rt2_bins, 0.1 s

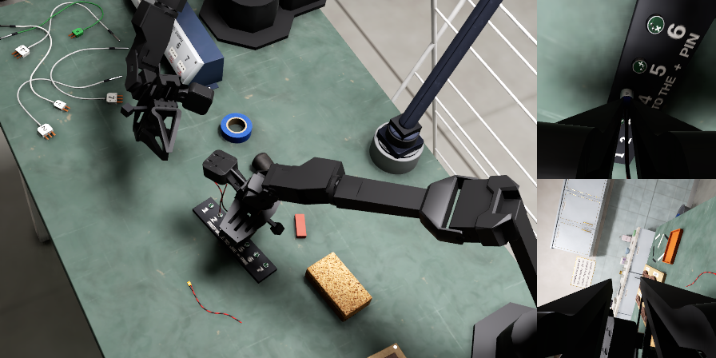R 458 -99 181, 26 96 -1, 31 -9 -95, 20. L 375 14 32, 11 -24 -96, 93 38 2, 5. Camera 817 582 1227, -37 -43 -82, -84 53 10

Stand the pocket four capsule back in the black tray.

0 128 128 128 128 128 128 179 128 127 128 128 128 128 255
